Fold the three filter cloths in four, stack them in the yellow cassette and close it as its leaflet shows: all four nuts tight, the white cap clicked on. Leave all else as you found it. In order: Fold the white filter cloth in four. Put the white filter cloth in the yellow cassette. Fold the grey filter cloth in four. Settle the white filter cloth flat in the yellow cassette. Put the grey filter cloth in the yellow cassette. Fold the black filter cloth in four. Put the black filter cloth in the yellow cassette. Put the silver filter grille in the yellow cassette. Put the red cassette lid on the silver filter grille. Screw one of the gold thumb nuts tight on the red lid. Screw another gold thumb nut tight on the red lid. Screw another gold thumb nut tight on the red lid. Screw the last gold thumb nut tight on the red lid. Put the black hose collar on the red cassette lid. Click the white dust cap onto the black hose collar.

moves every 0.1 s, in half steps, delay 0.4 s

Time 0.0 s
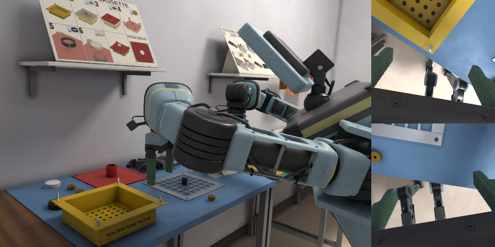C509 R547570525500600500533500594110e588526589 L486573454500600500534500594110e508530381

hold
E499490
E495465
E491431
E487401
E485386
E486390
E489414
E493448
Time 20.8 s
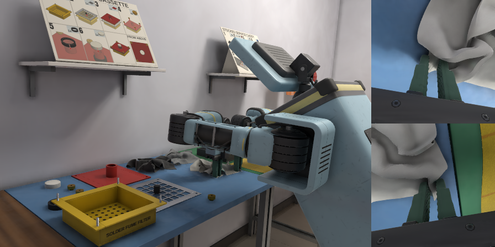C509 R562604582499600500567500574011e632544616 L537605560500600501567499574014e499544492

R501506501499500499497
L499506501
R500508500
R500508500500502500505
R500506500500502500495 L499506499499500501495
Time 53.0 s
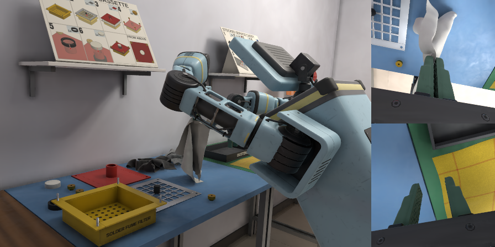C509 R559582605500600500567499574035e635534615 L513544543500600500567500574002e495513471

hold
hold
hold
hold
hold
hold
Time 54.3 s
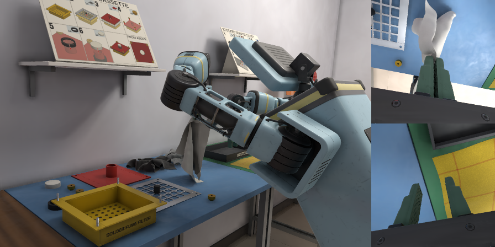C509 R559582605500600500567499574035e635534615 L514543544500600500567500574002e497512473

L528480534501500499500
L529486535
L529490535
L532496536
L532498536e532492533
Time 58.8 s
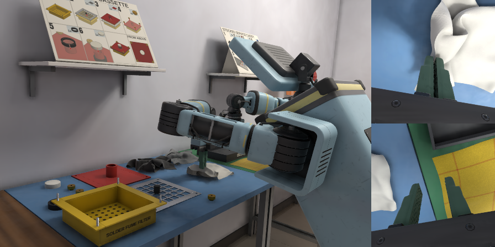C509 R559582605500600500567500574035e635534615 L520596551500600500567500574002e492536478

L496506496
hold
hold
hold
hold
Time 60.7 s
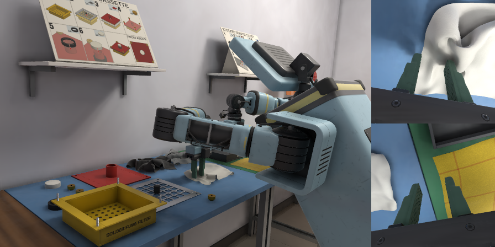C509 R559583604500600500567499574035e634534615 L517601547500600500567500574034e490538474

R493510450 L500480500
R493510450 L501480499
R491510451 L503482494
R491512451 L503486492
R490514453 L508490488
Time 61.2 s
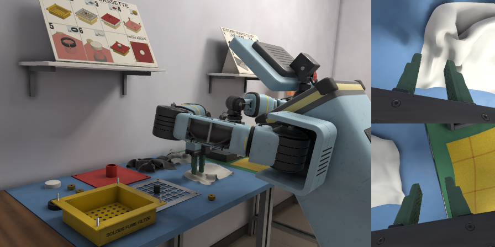C509 R557585593500600501568499574035e631535614 L516597546500600500567500574034e490536474

R487516453e474498492 L515492484
R485518454 L521494478
R484520455 L523498474e495492486
R485518462 L521500476e496492487
R489514470 L517500480e498496491
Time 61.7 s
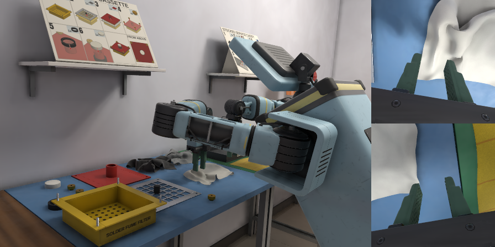C509 R555588580501600501568499574035e624536613 L518593544500600500567500574034e489534472

R493510477 L514500485499500499500e498496491
R494508484499500501500 L509500489e499498496
R496504490
L501500499
hold
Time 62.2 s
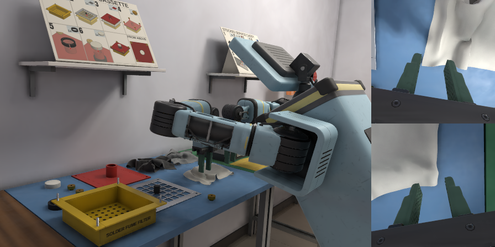C509 R551593570501600500568499574035e617537610 L523593538500600500567500574034e488533469

hold
R497504500 L503504500
R493508495500500500497 L506508500
R491512490 L510514499
R489516488 L513520499
R486522488500498500500 L513526499501500501500
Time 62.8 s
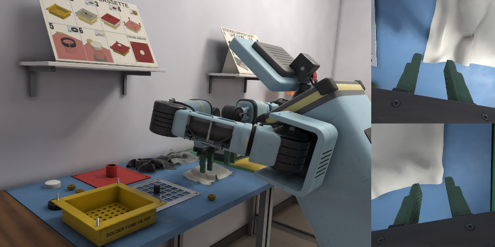C509 R551593569500600500568500574035e616537610 L524593537501600500567500574034e488533469

R486528488 L511528501
R492528491 L508528500
R496524496 L504526499
R500518500 L500520500
R500512500 L499514501
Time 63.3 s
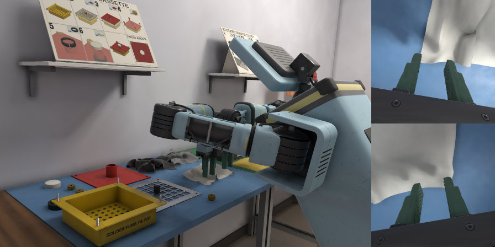C509 R547598566500600500567500574032e612540608 L527599537500600500567500574034e488536470

R500506500
hold
hold
hold
R500502500 L500502500
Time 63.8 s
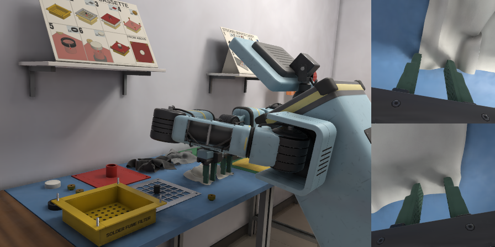C509 R547603566500600500567500574032e611542608 L528604537500600500567500574034e488538471

R500504500 L500504500
R500506500 L500506500
R500506500 L500506500
R500506500 L500506500
R500506500 L500506500
R500508500 L500506500
R500508500500500500497 L500508500
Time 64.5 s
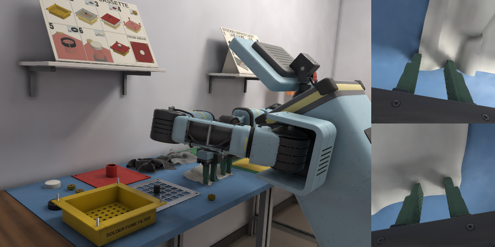C509 R547604566500600500567500574032e611543608 L528605537500600500567500574034e488539471

R500508500500500500508
hold
hold
hold
hold
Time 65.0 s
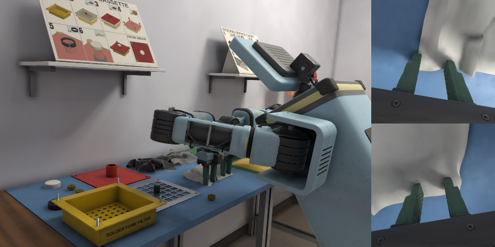C509 R547604565500600500567500574030e611543607 L528605537500600501567500574034e488539471

R501508501500500500497 L500508500500500500496
L500506500
R500506500499500501497 L500506500499500499496
R500506500499500501490 L500506500499500499497
hold
R500506500500500500509
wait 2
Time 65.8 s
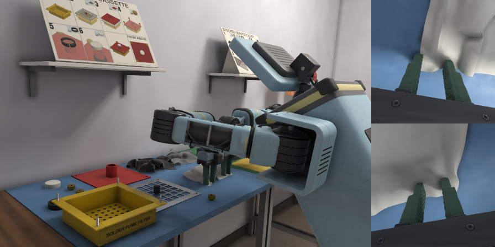C509 R547604566500600500567500574018e611543608 L528605537500600500567500574030e488539471

R500506500499500499497 L499506499500500500497
L499506499500500500508
R500508500499500501497
hold
R500506500500500500497 L500506500499500499496
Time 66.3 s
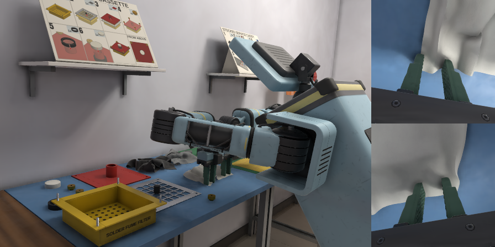C509 R547604566500600501567500574024e611543608 L528605537500600500567500574025e488539471

hold
hold
hold
hold
hold
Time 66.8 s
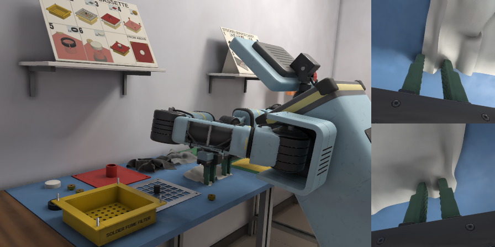C509 R547604566500600500567500574018e611543608 L528605537500600500567500574022e488540471

R500508500
hold
hold
R500506500
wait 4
R500508500
hold
hold
R500506500
hold
hold
hold
R500508500
hold
R500506500
hold
hold
hold
R500508500
hold
hold
R500506500
hold
hold
hold
R500508500
hold
hold
R500506500
hold
hold
hold
R500508500
hold
hold
R500506500
hold
hold
hold
R500508500
hold
R500506500500500500497 L499508499500500500496
hold
L501506499500500500497
hold
R500508500497500500497 L500506500500500500497
R500508500499500501497
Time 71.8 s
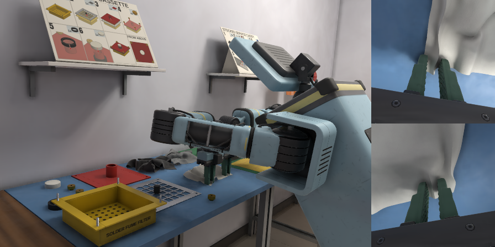C509 R547604566500600501567499574015e611543608 L528605537500600501567500574018e488540471

R500506500500500500497
hold
R499508499500498500497 L500508500499500499497
L500506500
R500506500500500500506
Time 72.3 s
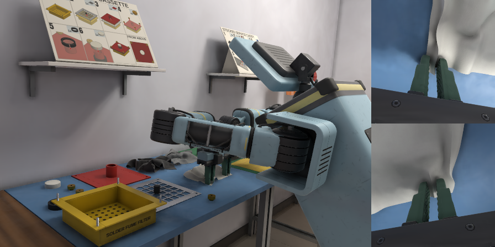C509 R547604566500600500567500574008e611543608 L528605537500600501567500574012e488540471

hold
R500508500
hold
R500506500499500499497 L499508499500500500497
hold
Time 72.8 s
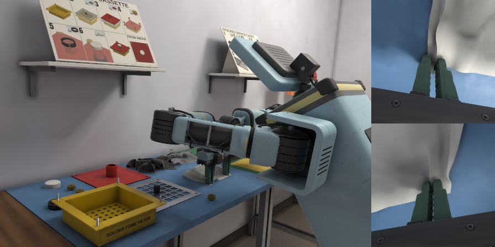C509 R547604565500600501567500574008e611543608 L528605537500600500567500574009e488540471

L499506499
R500508500499500501504 L499506499497500500503
R500508500499500501495 L499506499497500500495
R501506501500500500500 L500506500500500500500
hold
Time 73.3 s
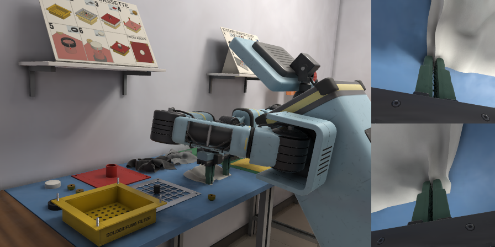C509 R547604566500600500567500574003e611543608 L528605537500600501567499574004e488540471

R500508500 L499508499
hold
hold
R500498500
R501492501
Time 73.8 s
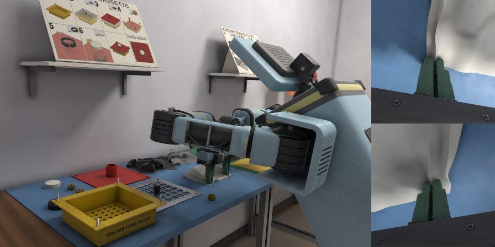C509 R547604566500600500567500574002e611544608 L528605537500600501567500574003e488540471

R500484503
R500474503
R501462501
R501456501
R501460501
R500468503
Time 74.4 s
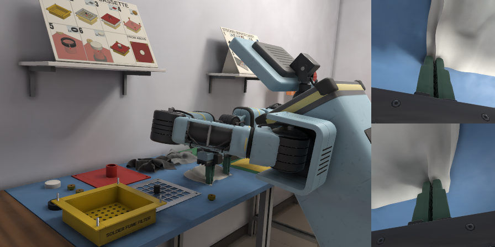C509 R547601566500600500567500574002e612542608 L528605537500600501567500574003e488540471

R500476503
R501484501
R501490504
R501496504
hold
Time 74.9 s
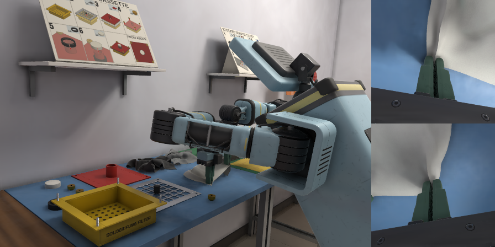C509 R548591566500600500567501574002e612538608 L528605537500600501567499574003e488540471

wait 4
R501502504 L499504496
R500504503 L497500494
R500508500 L496496496
R499510499501500499500 L496490496496500501500
R497514497 L495486494
R495516494501500499500 L495484494
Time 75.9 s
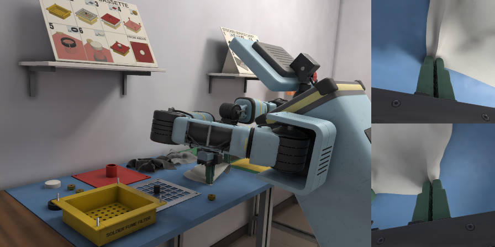C509 R548591566500600499567501574002e612537608 L528605538500600501568499574003e488540471

R492514491 L492486491500498500500
R489510488 L491490490
R488508487 L488494487
R488508484 L487498485
R485506484 L485500484
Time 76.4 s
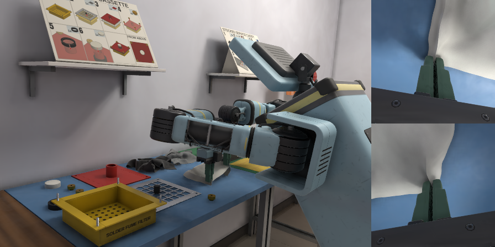C509 R547594565501600500567499574002e610539607 L527602536500600499567501574003e488538470

R485506484 L487500485
R485506484 L485500484
R487508485 L487502485
R487510485e485496489 L487502485
R487510485e485498489 L487502485
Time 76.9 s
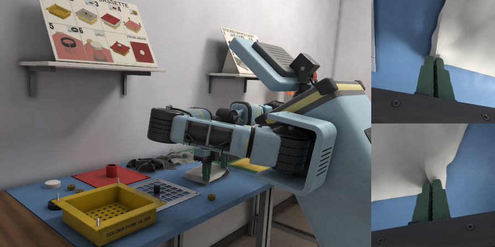C509 R543596561501600500567499574002e606540604 L523601532500600499567501574003e486538464

R487510485 L487502485
R488512487 L488504487
R488512487 L488504487
R488512487 L488504487
R489512488 L489502488e498494486
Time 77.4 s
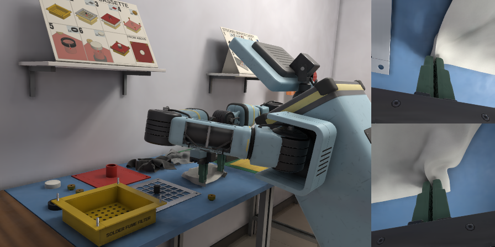C509 R539598557501600500567499574002e601540601 L520601528500600499567501574003e485538459

R491510490 L493502490
R493506493 L493502493
R496504496 L495502494
hold
hold
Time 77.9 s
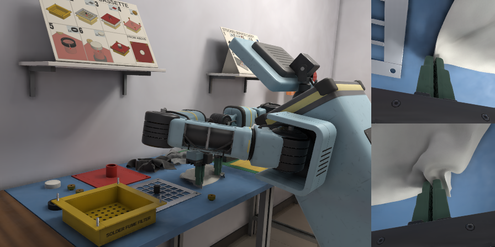C509 R536601553501600500567499574002e598542599 L516602525500600499567501574003e484538455

hold
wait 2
R500504500
R500508500
R501510499
R500510497500500503500
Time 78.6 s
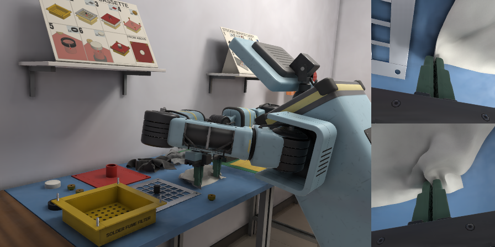C509 R536602553501600500567499574002e597542598 L516602524500600499567501574003e484538454

hold
R500502500500500500500
hold
hold
hold
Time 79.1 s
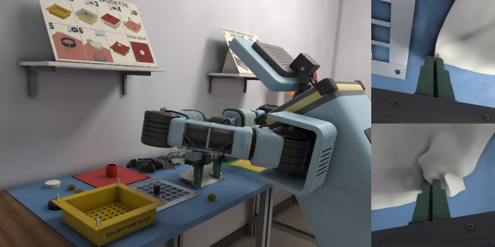C509 R536604552499600500567500574002e597544598 L516602524500600499567501574003e484538454

R500502500
R500504500
R500504500
R500504500
hold
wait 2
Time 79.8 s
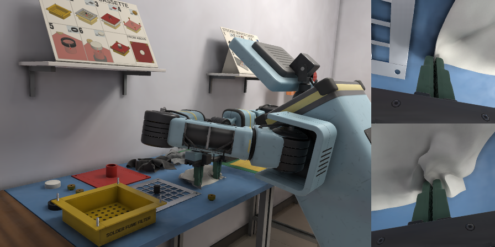C509 R536604552500600500567500574002e597544598 L516602524500600499567501574003e484538454

R501504501500500500510
R503504503500500500505
R504504504500500500507
R504504504
R504502504500500500508
R505502506
R505504506500500500505
R504504504
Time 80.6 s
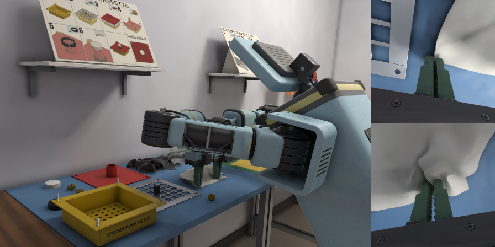C509 R536604553500600500567500574011e598544599 L516602524500600499567501574003e484538454

R504502504500500500505
R505502506
R504504504501500499506
R503504506
R503502506
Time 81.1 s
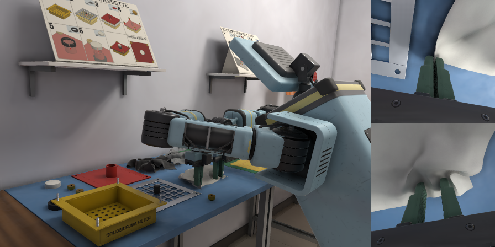C509 R537604554499600500567500574026e599544600 L516602524500600499567501574003e484538454

hold
R501504501
hold
hold
R501498501
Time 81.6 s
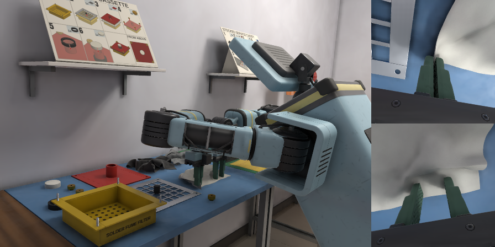C509 R538604555500600500567500574032e600544601 L516602524500600499567501574003e484538454

R501494501
R501488501500502500500
R504482502
R506478503
R508480506
R514486512
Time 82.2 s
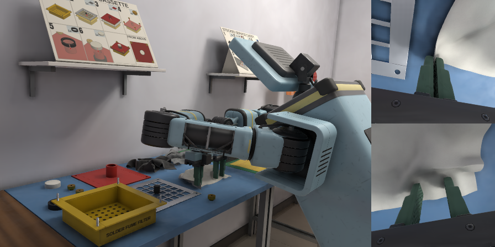C509 R538603555500600500567500574032e600543601 L516602524500600499567501574003e484538454

R519494515
R519498515
R516500512
R512500511
R508500509
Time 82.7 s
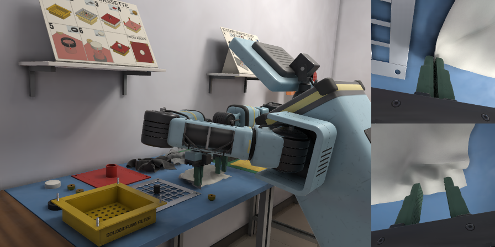C509 R541599558500600500568500574032e604541603 L516602524500600499567501574003e484538454

R504500504
hold
hold
R504502499 L501500501
R507506499 L504500504
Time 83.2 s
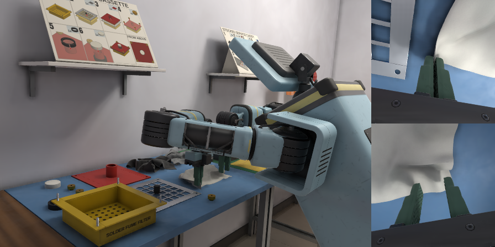C509 R544599560500600500568500574032e607541605 L516602524500600499567501574003e484538454

R510508499497500500500 L505500506
R513510499 L507498507
R510514499500498500500 L508498509501502499500
R506516500 L508498509
R501514499 L507500507
R500512500 L505498506
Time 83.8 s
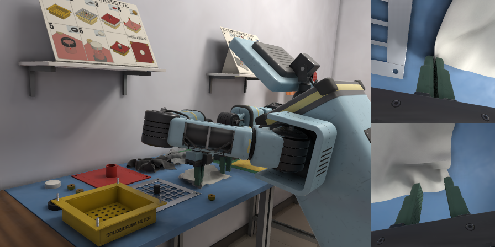C509 R546600560500600499568500574032e608542606 L517602525500600499567501574003e484538456

hold
hold
hold
R500500500
R500504500
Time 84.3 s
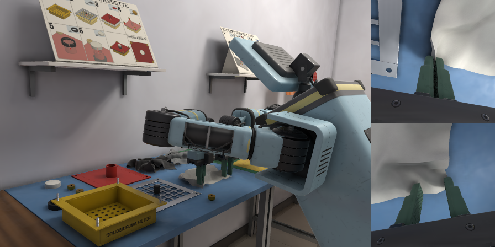C509 R547604560500600500567500574032e608544606 L518602527500600500568500574003e484538458

R500506500
R500506500
R500506500
R500508500
L499502501
R500506500
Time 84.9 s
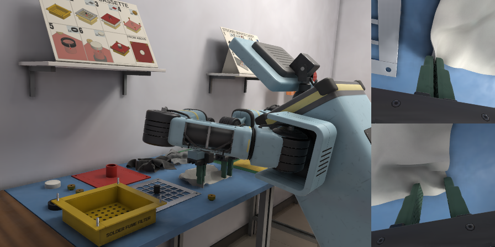C509 R547604560500600500567500574032e608544606 L518601527500600500568500574003e484538458

hold
hold
R500506500499500499496
hold
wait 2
R501506501501500499496
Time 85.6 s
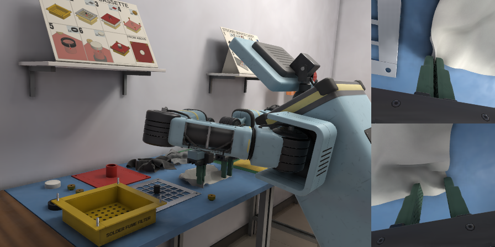C509 R547604560500600499567501574029e608544606 L518602527500600500568500574003e484538458

hold
hold
hold
L500500500
hold
hold
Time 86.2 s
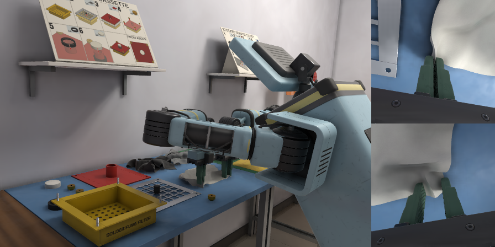C509 R547604560500600499567500574024e608544606 L518602527500600500568500574003e484538458

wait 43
R501508501500500500496
hold
R503506500500502500497
R503506500501502499490
hold
R500506500499498499509
hold
R500506500500500500500
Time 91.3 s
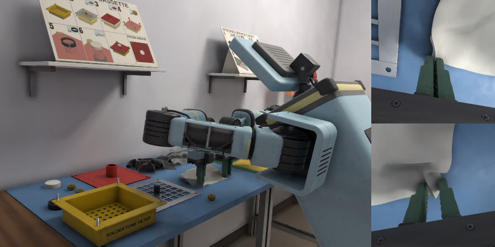C509 R547604560500600499568501574012e609544606 L518602527500600500568500574003e484538458

R500506500501502499497
hold
R500506500500500500497
hold
hold
